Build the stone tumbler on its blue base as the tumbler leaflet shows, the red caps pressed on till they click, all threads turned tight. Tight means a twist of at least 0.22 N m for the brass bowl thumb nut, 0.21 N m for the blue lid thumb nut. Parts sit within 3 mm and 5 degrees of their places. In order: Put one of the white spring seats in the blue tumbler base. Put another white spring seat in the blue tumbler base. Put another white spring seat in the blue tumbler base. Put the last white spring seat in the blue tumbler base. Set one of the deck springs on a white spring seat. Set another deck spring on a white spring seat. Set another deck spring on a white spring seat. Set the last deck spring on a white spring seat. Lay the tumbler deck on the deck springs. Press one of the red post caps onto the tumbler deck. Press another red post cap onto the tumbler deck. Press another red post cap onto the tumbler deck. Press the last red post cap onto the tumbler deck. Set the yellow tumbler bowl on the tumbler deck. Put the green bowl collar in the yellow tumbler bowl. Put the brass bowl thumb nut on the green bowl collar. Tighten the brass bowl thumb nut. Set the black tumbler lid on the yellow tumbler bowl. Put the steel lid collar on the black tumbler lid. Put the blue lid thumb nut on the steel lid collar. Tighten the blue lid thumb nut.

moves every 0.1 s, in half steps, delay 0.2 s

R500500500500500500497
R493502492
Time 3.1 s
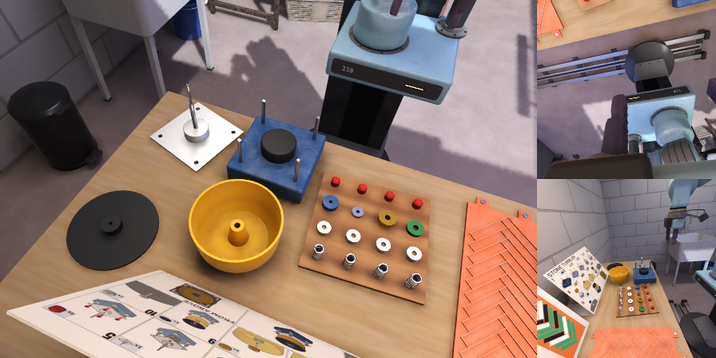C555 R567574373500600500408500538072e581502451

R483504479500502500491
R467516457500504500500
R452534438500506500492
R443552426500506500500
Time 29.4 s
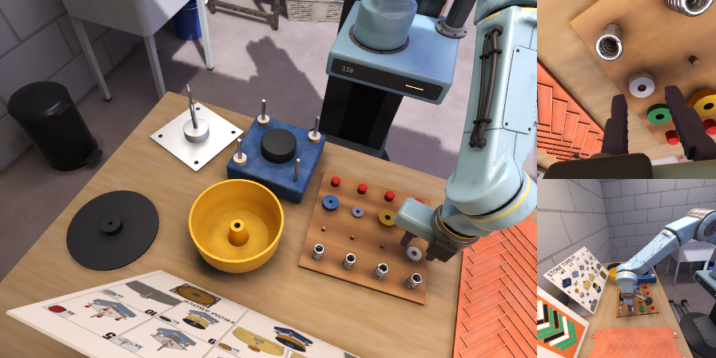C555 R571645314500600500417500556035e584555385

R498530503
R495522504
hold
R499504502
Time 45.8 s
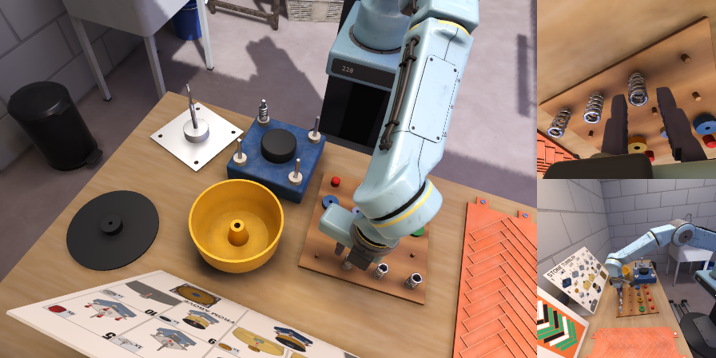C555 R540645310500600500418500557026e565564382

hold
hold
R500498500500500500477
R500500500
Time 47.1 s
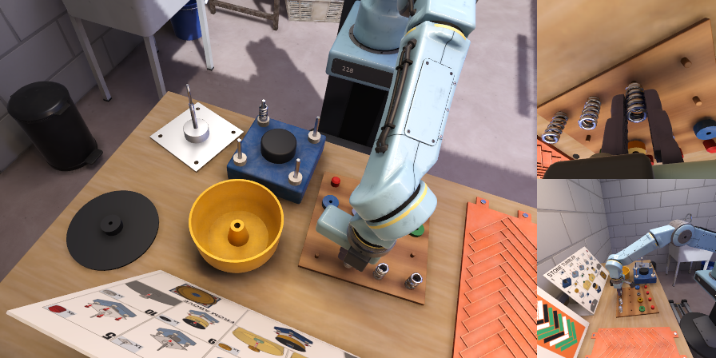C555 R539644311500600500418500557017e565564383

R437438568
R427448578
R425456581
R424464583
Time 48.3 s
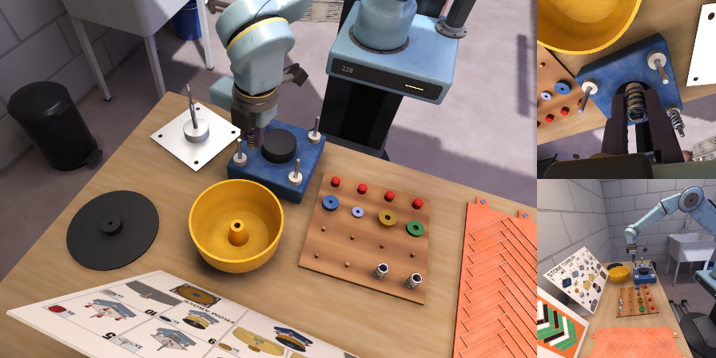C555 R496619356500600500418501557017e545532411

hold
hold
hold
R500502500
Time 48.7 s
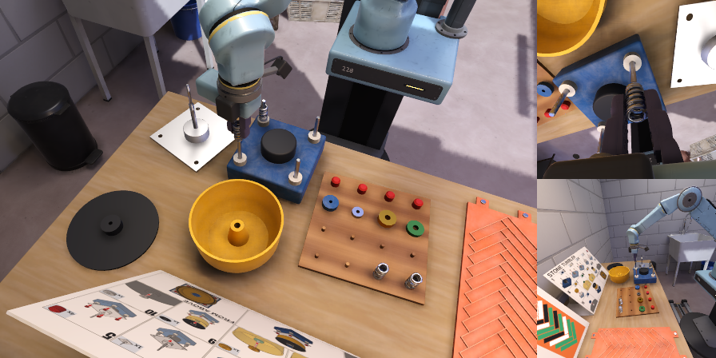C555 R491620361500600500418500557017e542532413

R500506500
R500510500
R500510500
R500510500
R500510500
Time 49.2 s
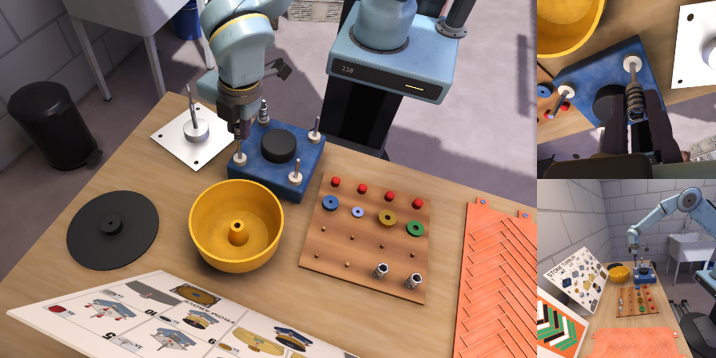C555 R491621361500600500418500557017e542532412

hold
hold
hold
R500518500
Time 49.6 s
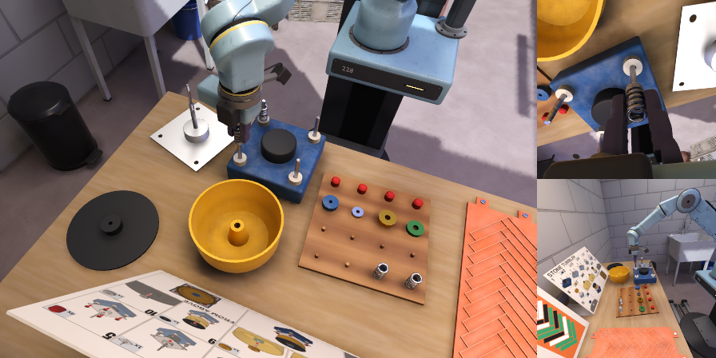C555 R491623361500600500418500557017e542533412

R500538500
R500548500
R500542500
R501532498
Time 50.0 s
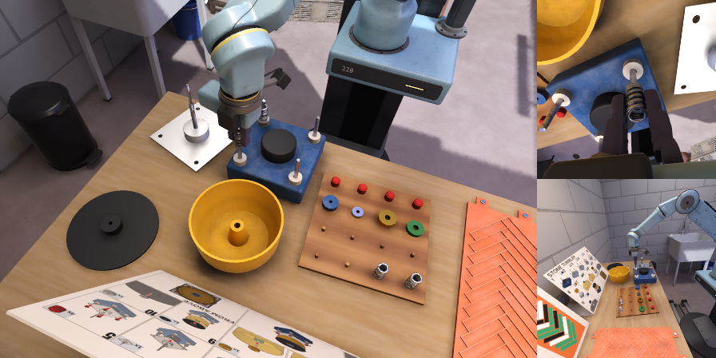C555 R491627361500600500418500557017e541535411

R500522500500500500510
R500512500500500500508
hold
hold
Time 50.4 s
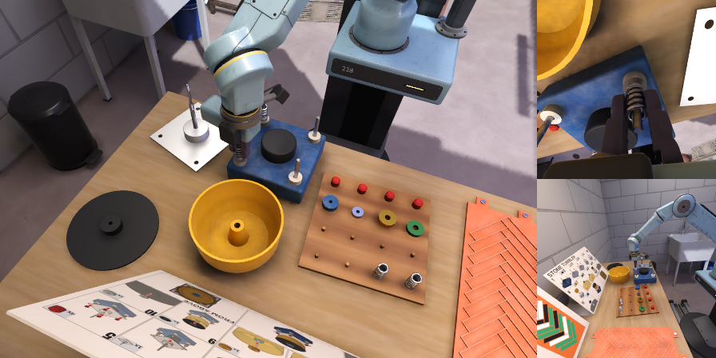C555 R491635361500600500418500557017e539538409

hold
hold
R503484500
R504464498
R504446498
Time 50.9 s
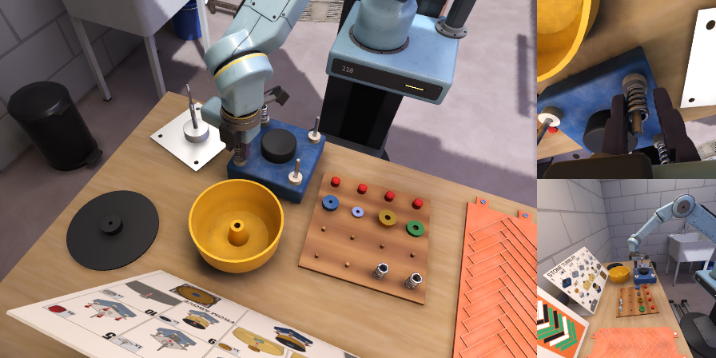C555 R491635361500600500418500557025e539538409

R506442495
R520450480
R538466464
R560482442
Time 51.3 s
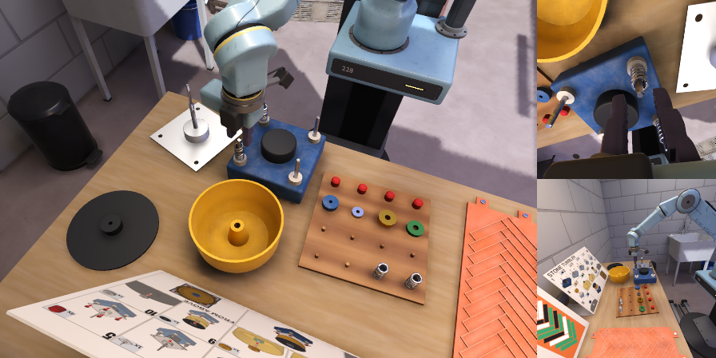C555 R493624360500600500418500557025e542533411

R576492427
R585500422
R587506420
R587512420
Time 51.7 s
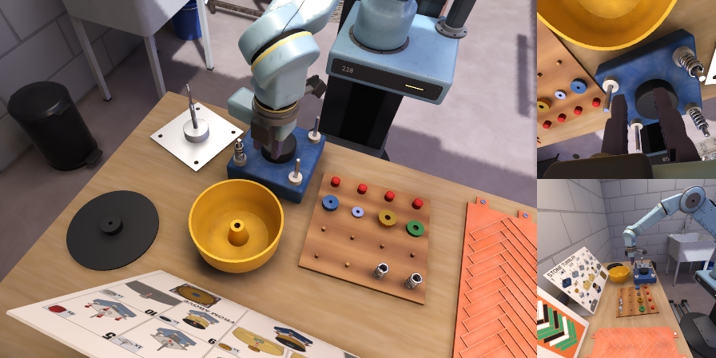C555 R507620347500600500418500557025e549533407

R587518420500498500503
R585522422
R585524422
R583530422
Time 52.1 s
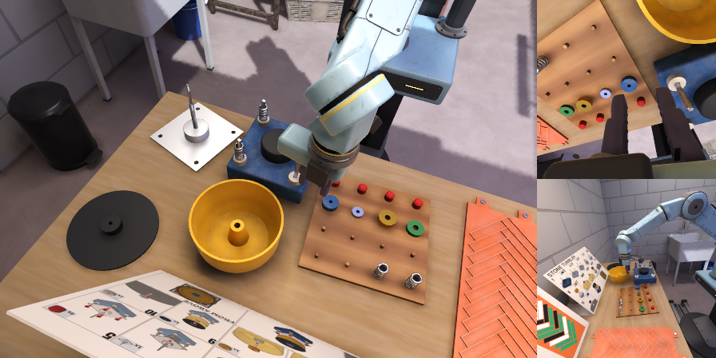C555 R526623329500600500417500556028e559539398

R580536426
R575546429
R565550439
R545548459
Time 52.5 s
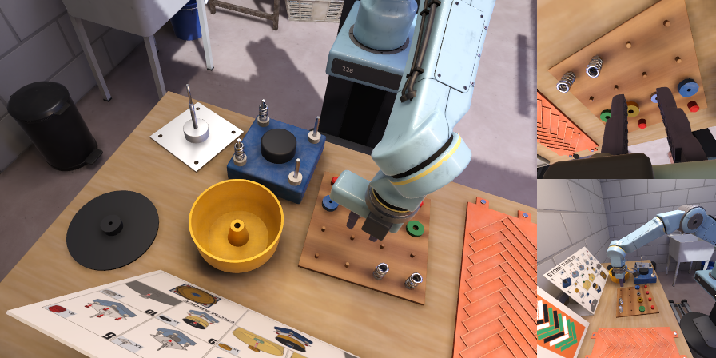C555 R545630313500600501417500556028e568551388

R523538480
R506520492
R502508497498502499500
R500502500
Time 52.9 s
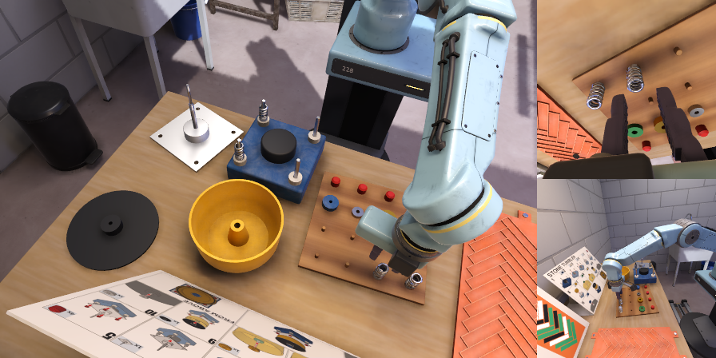C555 R553639306500600500417500556028e572564382

hold
hold
hold
R500512500
R500524500
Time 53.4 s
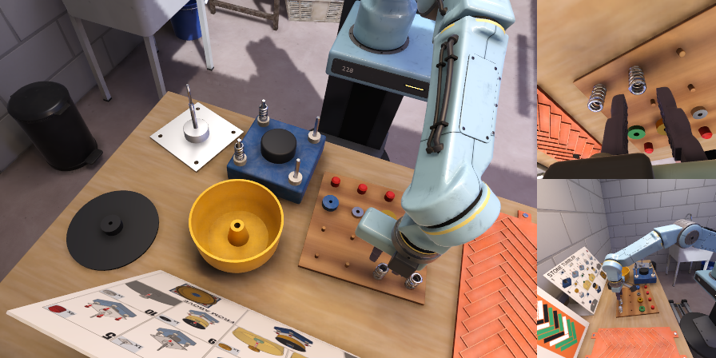C555 R553639305501600500418501557028e572564381

R500534500
R499534502500500500495
R498528503
R496518502
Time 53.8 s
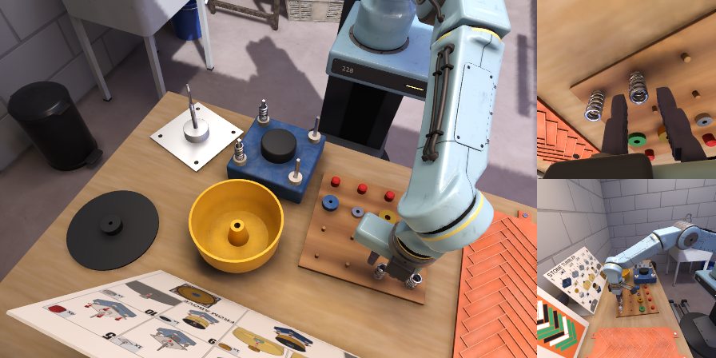C555 R553644306501600500417501556028e572566381

R497510500
hold
hold
R499498502500500500477
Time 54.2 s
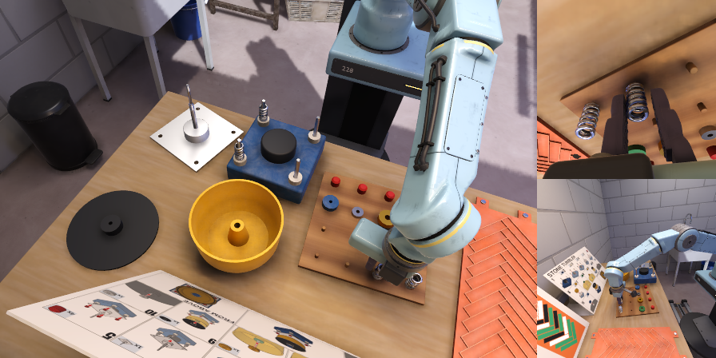C555 R553649306501600500417501556023e572568380

hold
R500500500
hold
hold
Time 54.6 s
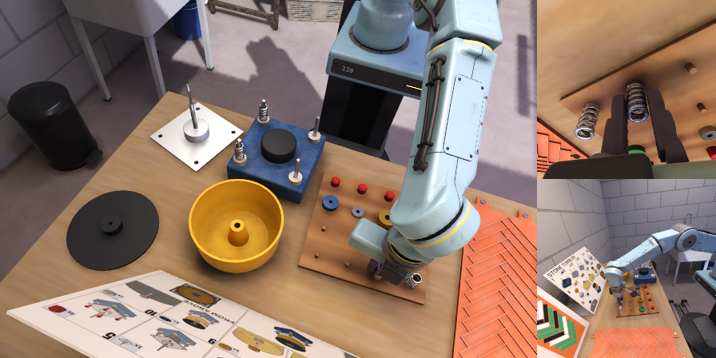C555 R552648306501600500417501556018e571568380

hold
R500480500
R498458506
R492440524
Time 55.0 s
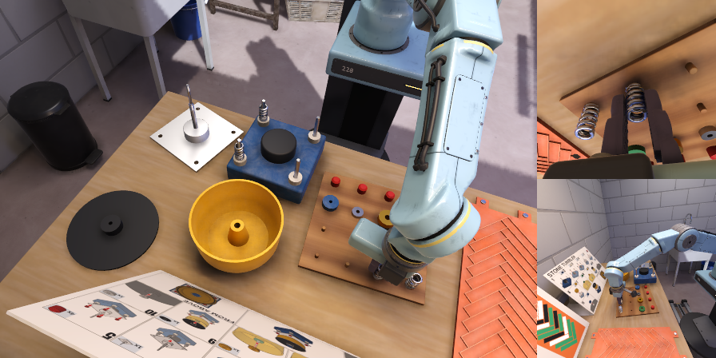C555 R552648306501600500417501556017e572568380

R486432545
R478430571
R472436595
R467446608
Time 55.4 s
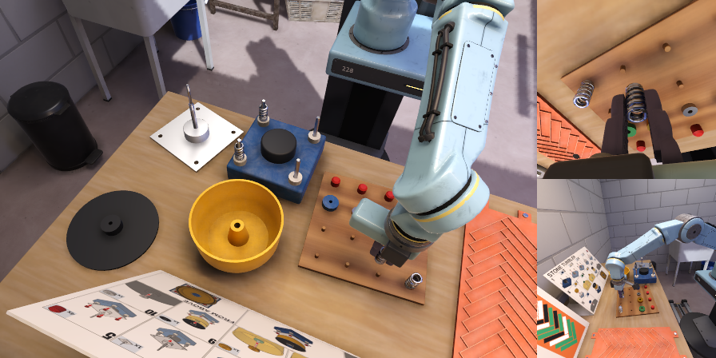C555 R551637311501600500418501557017e571557385

R464456612e498408572
R465464614
R465470614
R462476617
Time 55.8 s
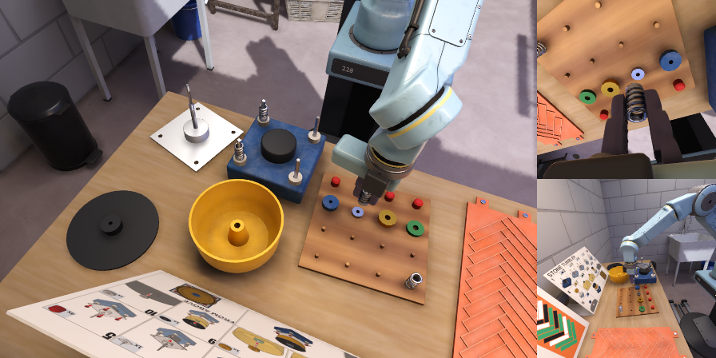C555 R543625333501600499418501557017e570534400

R462480617
R464488612
R467494601
R477504576
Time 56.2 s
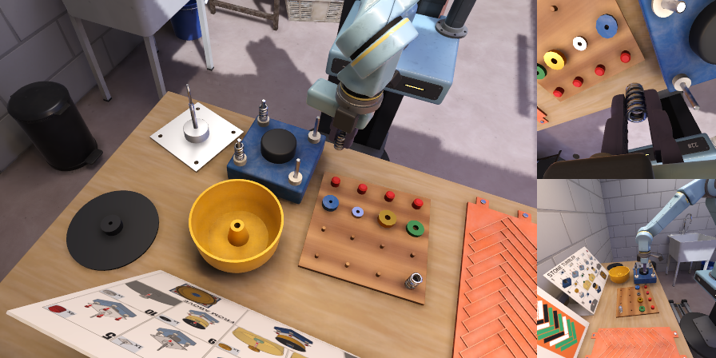C555 R535619358501600499418501557017e567520416

R486510547
R493508519
hold
R500500500
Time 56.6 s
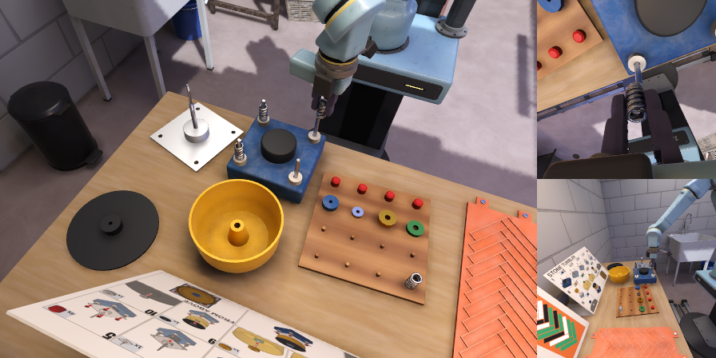C555 R530620375501600500418501557017e564514425

hold
hold
R498504499
R498508499
R500510500
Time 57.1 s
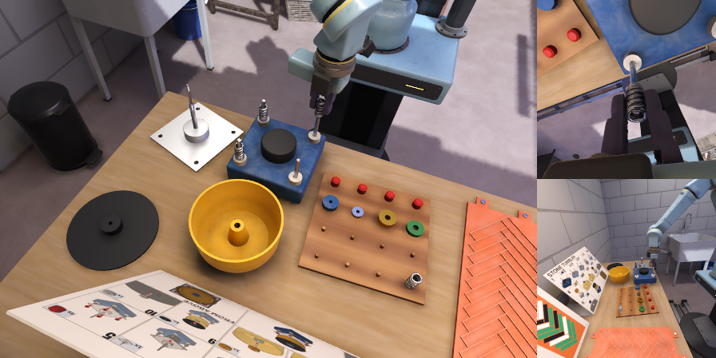C555 R529620376501600500418501557017e564514425

R500510500
R500510500
R500508500
hold
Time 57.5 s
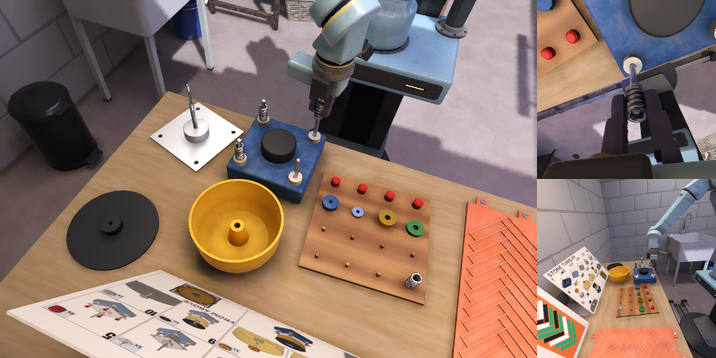C555 R529622376501600500418501557017e564515424

hold
R500518500
R500538500
R500548500
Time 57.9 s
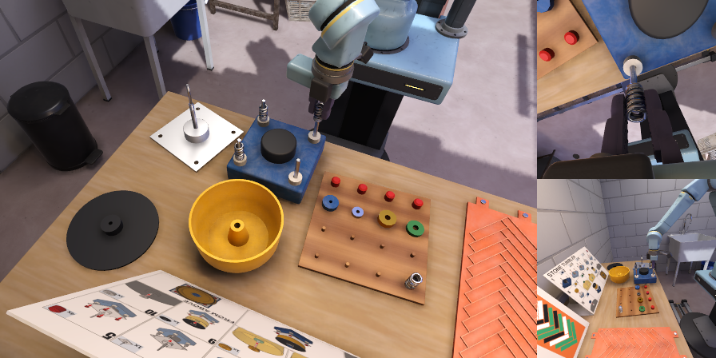C555 R529623376501600500418501557017e563515424

R500544500
R500532500
R500522500500500500510
R500510500500500500508
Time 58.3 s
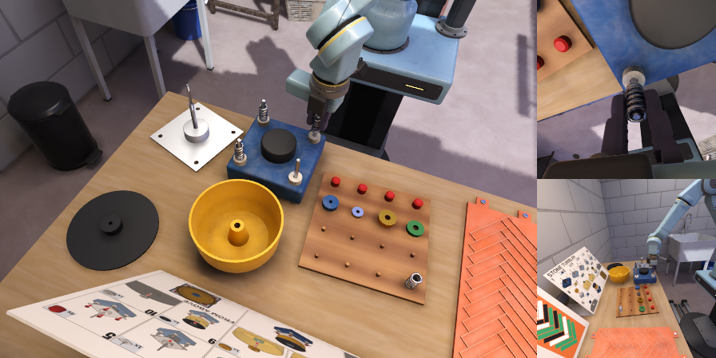C555 R529632376501600500418501557017e561519419

hold
hold
hold
hold
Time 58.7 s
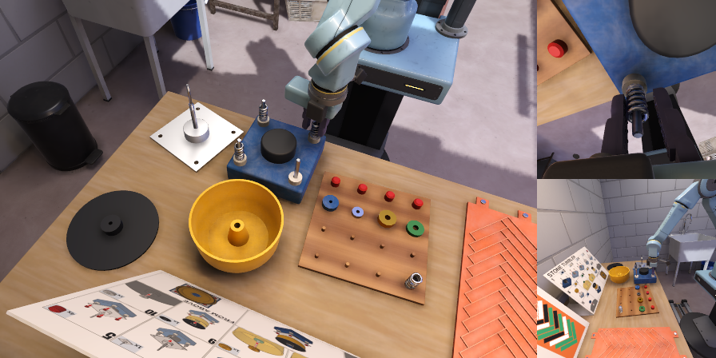C555 R529635376501600500418501557025e560521417

R503484500
R504466498
R502446497
R503440492
R512448474
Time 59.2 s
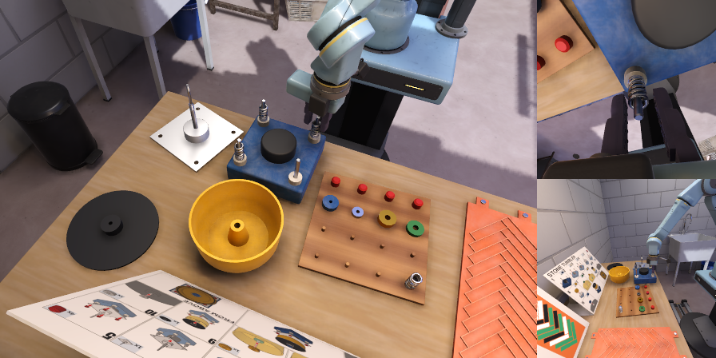C555 R530630375501600500418501557025e561519419

R524468453499500502500
R536484424
R543492405
R549500394499500502500
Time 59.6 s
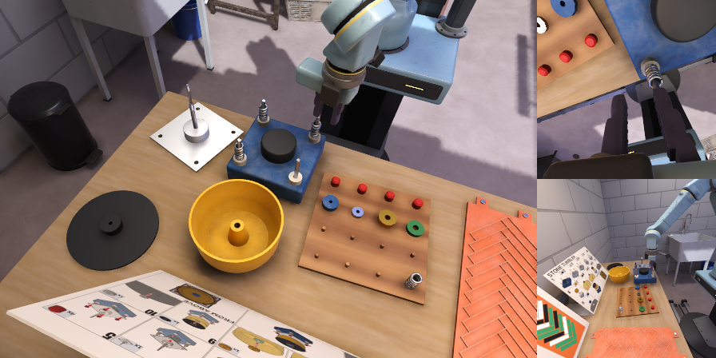C555 R533620368500600499418500557025e566516422

R552508391497500500500
R551512395497500500500
R548516395497500500503
R549520394
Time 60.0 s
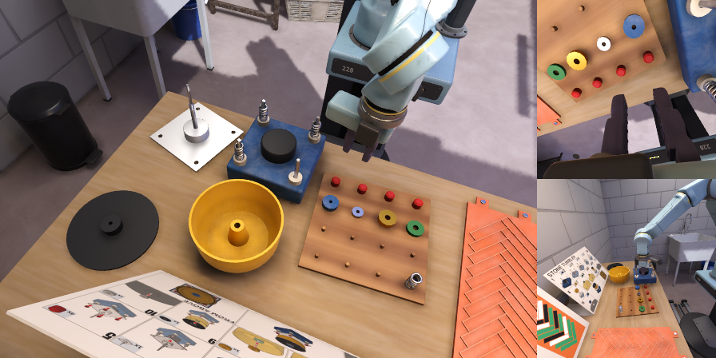C555 R545621345499600499418500557025e571523411

R548526395498500503500
R548532395
R548536398497500500500
R542546406497500500500
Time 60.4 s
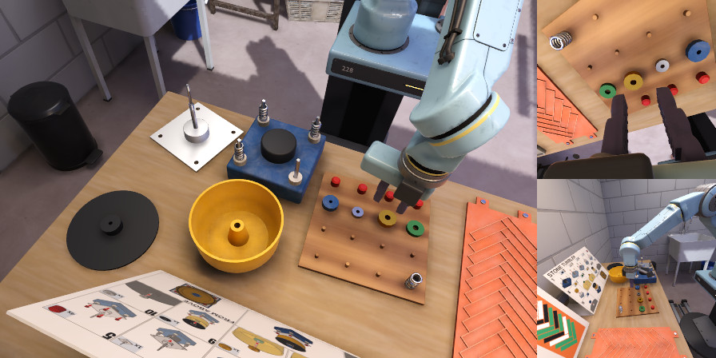C555 R556625322498600498417500556028e576537397

R537552420
R524548446497500500500
R512538471
R501522488
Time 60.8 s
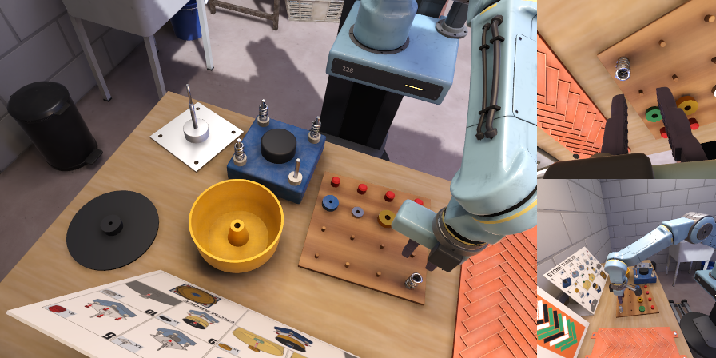C555 R565635304498600497417500556028e580558383

hold
hold
hold
R500512500
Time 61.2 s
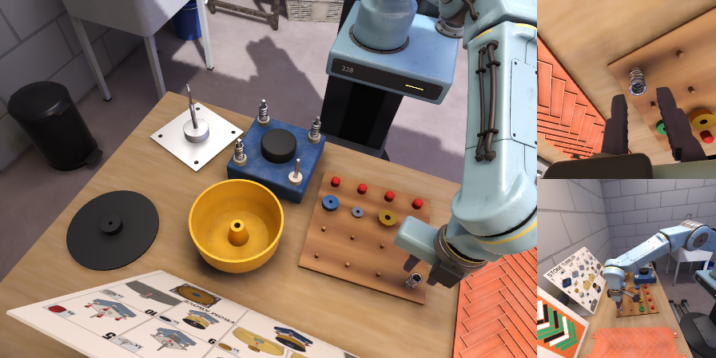C555 R566639301498600496417500556028e581565381

R500526500
R499534502
R499534502500500500495
R499528502
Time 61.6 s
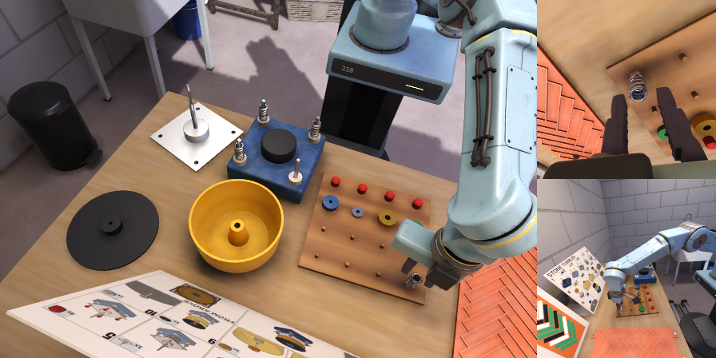C555 R566643301498600496417500556028e581566380

R496520502
R496508502
R499502502
hold
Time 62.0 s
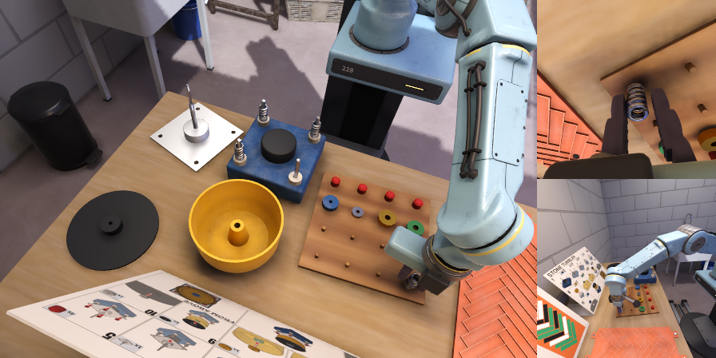C555 R565648302498600496417500556023e580569379

R500500500499500502477
hold
hold
hold
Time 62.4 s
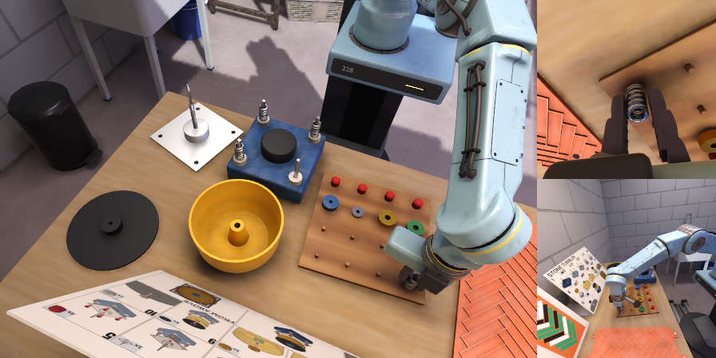C555 R565649302497600495417500556018e580568379

hold
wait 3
R500480500
R498460503
R486442515
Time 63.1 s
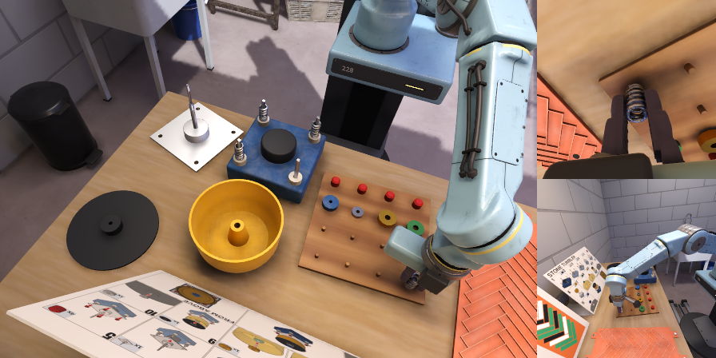C555 R565649302497600495417500556017e580568379

R474436528
R455434546
R438436564
R427446575
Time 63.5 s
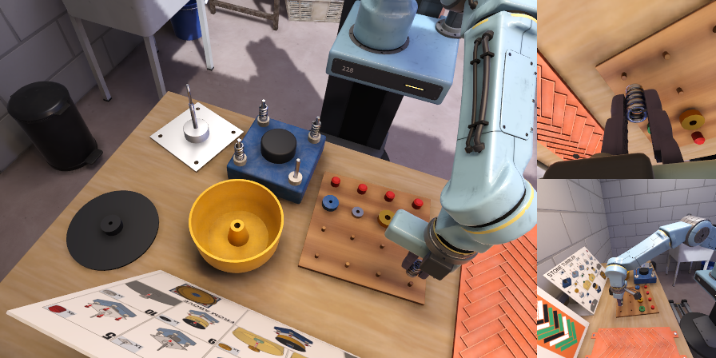C555 R562637305497600495417500556017e579559383

R425456578
R425466578
R422470581
R421474583
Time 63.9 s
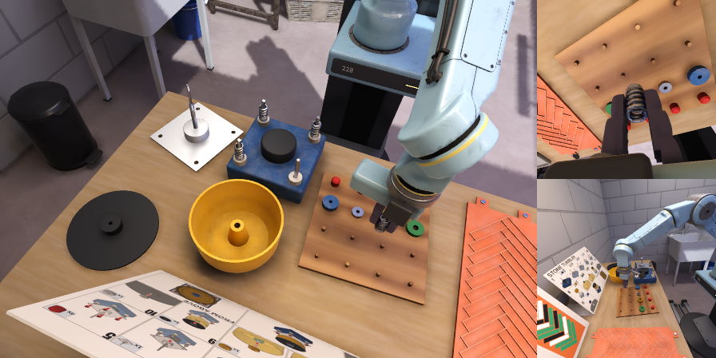C555 R547626320497600495417500556017e572542394

R422478581
R426486577
R429494572
R450504552
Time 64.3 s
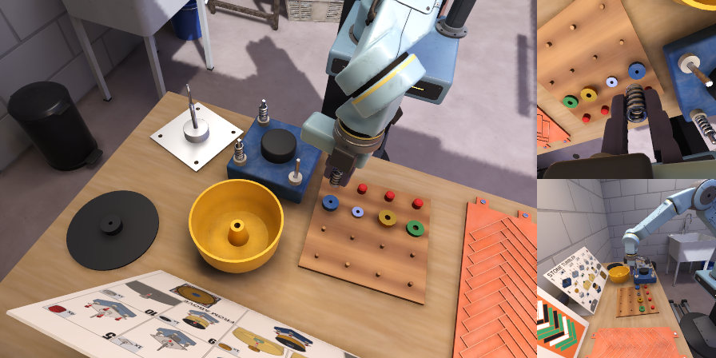C555 R530620337497600495417500556017e564530405

R471508531
R486508515
hold
hold
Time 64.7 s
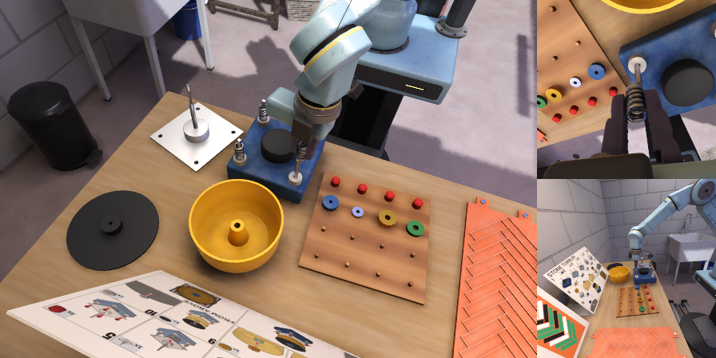C555 R518620349497600495417500556017e558527410

hold
hold
R500504500
R500510500
R500512500e503506492
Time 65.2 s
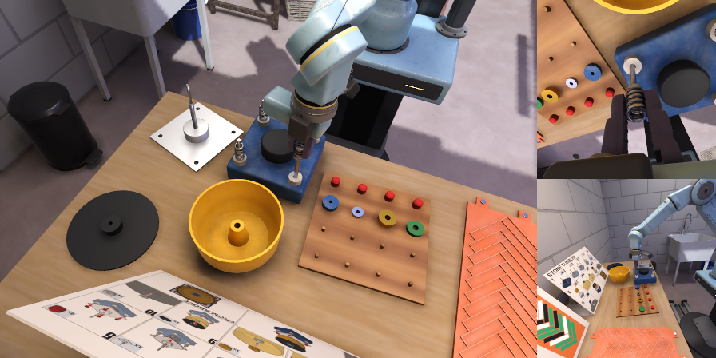C555 R518620349497600495417500556017e557527411

R500512500e503506492
R501510498e502504494
hold
R500500500
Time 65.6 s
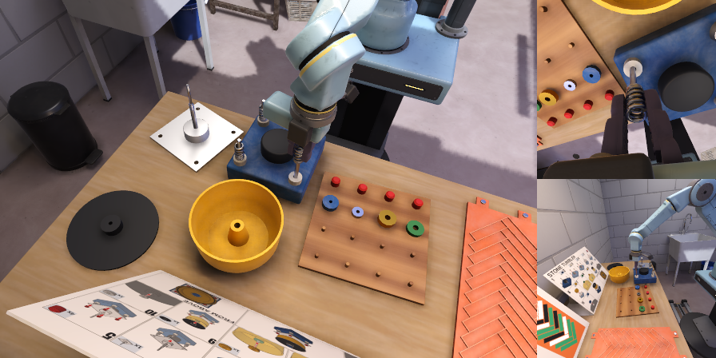C555 R518623349497600495417500556017e558528409

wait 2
R500518500
R500536500
R500546500
R500544500
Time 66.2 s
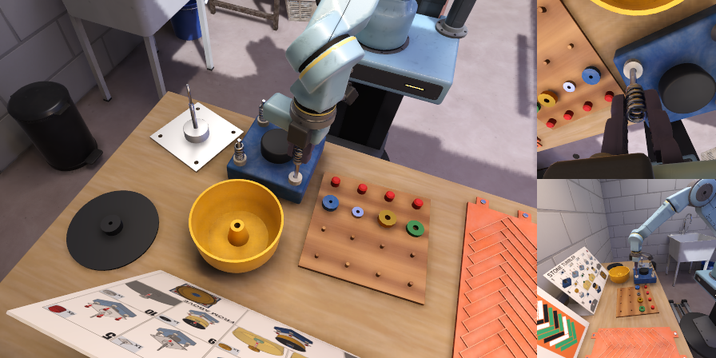C555 R518625349497600495417500556017e558529408

R500534500
R500522500500500500510
R500510500500500500508
hold
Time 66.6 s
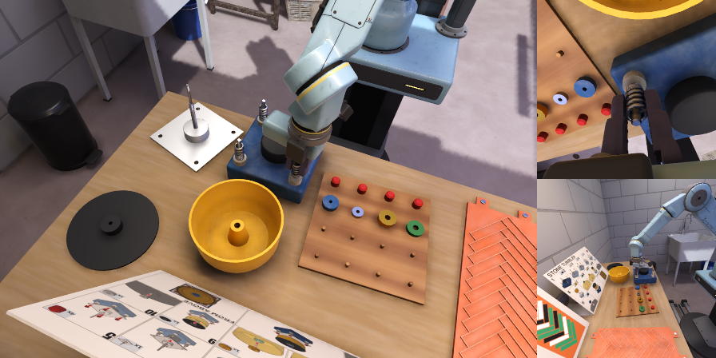C555 R518634349497600496418500557017e556532405

hold
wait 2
R503486500
R504468498
R502448497
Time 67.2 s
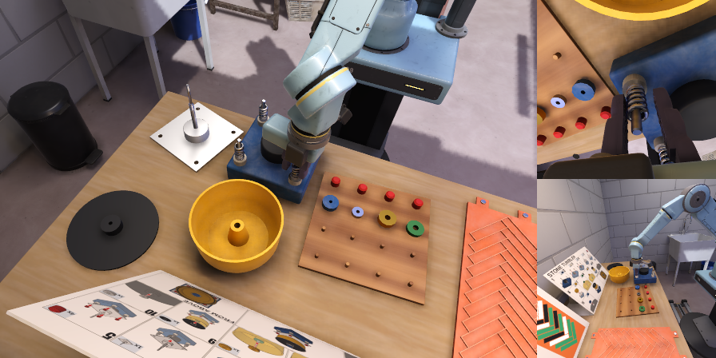C555 R518635349497600496418500557025e556533405

R501438498
R500442500
R500458500
R500480500
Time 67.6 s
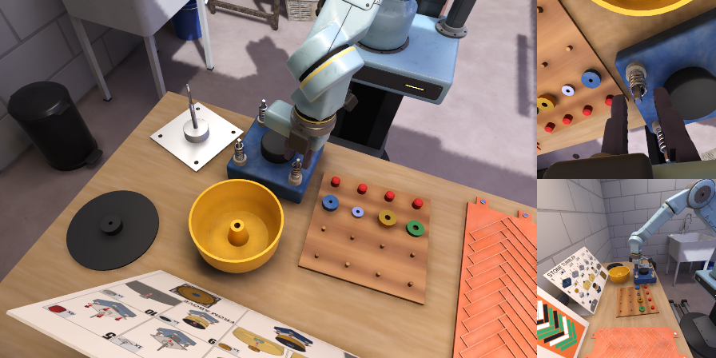C555 R518625349497600495417500556025e558529408

hold
hold
hold
B500497500
